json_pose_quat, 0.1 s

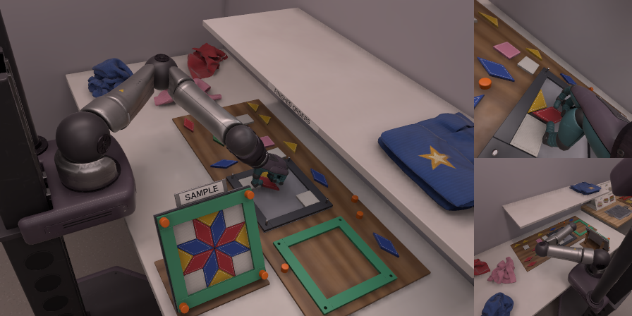R 524 -81 23, 1 4 -100, 100 0 1, 18, tips 17 24 107, 17 68 108, 6 45 65, -10 42 57, -22 41 52. Base. Camera -6 -810 851, 38 67 -64, 89 -45 7
{"arm": {"position": [0.524, -0.081, 0.023], "rotation": [0.010, -0.706, -0.708, -0.016], "gripper": 0.018, "thumb": [0.017, 0.024, 0.107], "index": [0.017, 0.068, 0.108], "middle": [0.006, 0.045, 0.065], "ring": [-0.010, 0.042, 0.057], "little": [-0.022, 0.041, 0.052]}, "base": [0.000, 0.000, 0.000]}

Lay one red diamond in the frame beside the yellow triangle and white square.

{"arm": {"position": [0.523, -0.078, 0.019], "gripper": 0.002, "thumb": [0.017, 0.028, 0.106], "index": [0.018, 0.063, 0.107], "little": [-0.021, 0.041, 0.053]}}
